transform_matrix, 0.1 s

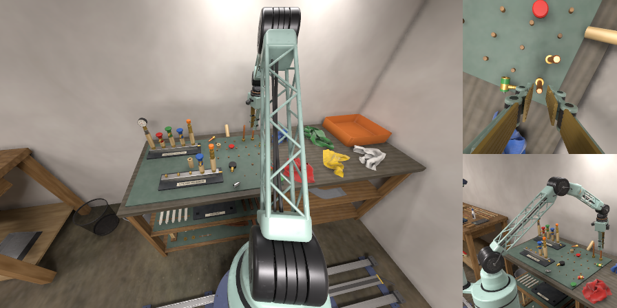R 642 -705 145, 0 0 -100, 94 -35 0, 29. Base. Head -45 41. Camera 39 150 766, 53 -53 -66, -71 -70 0
matrix: 0.348 0.937 -0.003 0.642 0.937 -0.348 0.004 -0.705 0.003 -0.004 -1.000 0.145; gripper: 0.029
base: 0.000 0.000 0.000
head: -0.792 0.723

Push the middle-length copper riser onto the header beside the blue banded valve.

matrix: 0.348 0.937 -0.002 0.641 0.937 -0.348 0.003 -0.705 0.002 -0.003 -1.000 0.120
